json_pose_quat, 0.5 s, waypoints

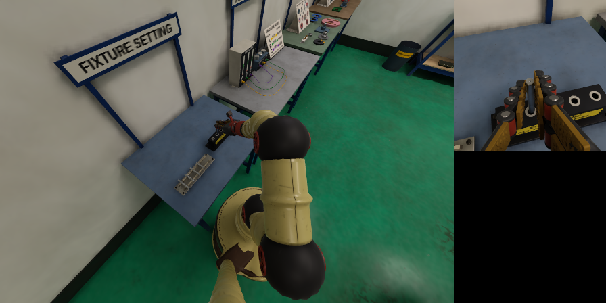R 571 -193 171, 82 9 -56, 10 -99 -1, 11. Camera 30 148 889, 42 -32 -85, -60 -80 0
{"arm": {"position": [0.571, -0.193, 0.171], "rotation": [0.029, -0.883, -0.044, -0.466], "gripper": 0.011}}

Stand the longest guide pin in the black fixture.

{"arm": {"position": [0.585, -0.233, 0.174], "rotation": [0.018, -0.886, -0.020, -0.464], "gripper": 0.000}}
